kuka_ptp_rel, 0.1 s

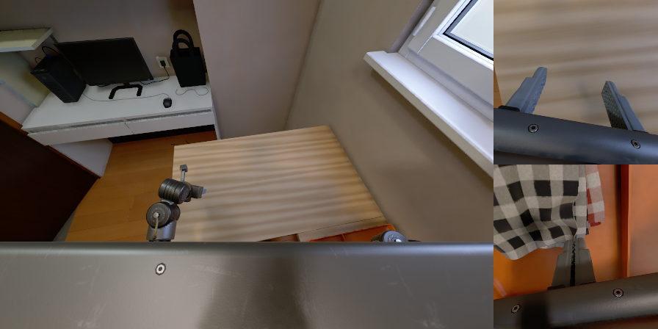R joints -10 0 49 100 67 -98 53, 149 -529 57, 1 0 -100, -21 98 0, 2. L joints -10 0 0 118 -18 -83 8, 419 234 145, 42 -3 -91, -17 -98 -5, 70. Torso joints 943. Base. Head 0 58. Camera 119 0 844, 53 0 -85, 0 -100 0

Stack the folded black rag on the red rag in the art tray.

R: PTP_REL {A1 0.21, A2 0.06, A3 -0.07, A4 -0.21, A5 0.63, A6 0.13, A7 0.41}
R: GRIP(3.9)
L: PTP_REL {A1 0.03, A2 -0.11, A3 0.14, A4 -0.01, A5 -0.05, A6 -0.03, A7 -0.12}
